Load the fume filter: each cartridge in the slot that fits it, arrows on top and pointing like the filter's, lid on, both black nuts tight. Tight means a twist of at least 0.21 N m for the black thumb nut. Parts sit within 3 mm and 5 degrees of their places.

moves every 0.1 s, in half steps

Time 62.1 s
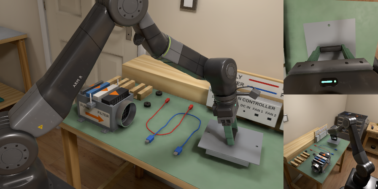C527 R582630430530594487459500409070e491526416

R440440525499478498500
R424444530499472498500
R416446536500468500500
R413448538501466502500
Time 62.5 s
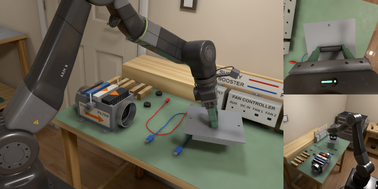C527 R565618438533594494480500402070e476515413

R411448536500464500500
R410448537500464500500
R408448538500466500500
R409450540500466500500
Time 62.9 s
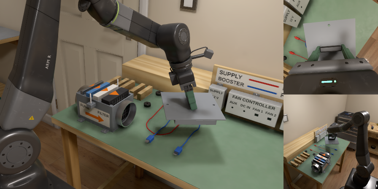C527 R546608446534594503507500400070e458505408

R408456538500466500500
R408464538498466501500
R405472541499464503500
R403480542501464502500
